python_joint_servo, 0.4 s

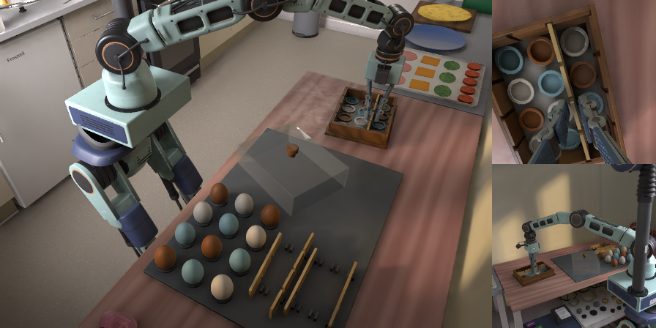R joints -32 66 6 42 -5 71 -60, 596 391 45, 0 1 -100, 99 11 0, 18. Torso joints 373. Base. Camera 737 -642 720, -36 65 -67, 87 49 0
arm.servo_j([-0.566, 1.155, 0.102, 0.736, -0.094, 1.246, -1.042])
arm.gripper.move(0.018)
torso.move(0.373)
base.move(0.000, 0.000, 0.000)

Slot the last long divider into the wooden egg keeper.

arm.servo_j([-0.531, 1.053, 0.106, 0.832, -0.091, 1.251, -1.062])
